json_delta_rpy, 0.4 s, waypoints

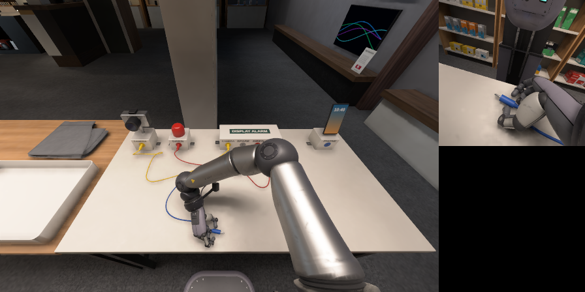R 273 12 -1, -10 -58 -81, -99 17 0, 14, tips 14 20 91, 14 58 92, 5 36 62, -8 33 55. Base. Head 0 46. Camera 131 0 569, 69 0 -72, 0 -100 0

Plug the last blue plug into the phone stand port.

{"arm": {"position": {"x": 0.3, "y": -2.3, "z": -3.5}, "rotation": {"roll": -0.1, "pitch": -0.1, "yaw": 0.1}, "grip": 0.08, "thumb": {"thumb_x": 0.1, "thumb_y": 4.4, "thumb_z": -0.1}, "index": {"index_x": 0.0, "index_y": -4.6, "index_z": -0.1}, "ring": {"ring_x": 0.1, "ring_y": 0.1, "ring_z": 0.3}}, "base": {"forward": 0.1, "left": 0.0, "turn_left": 0.0}}
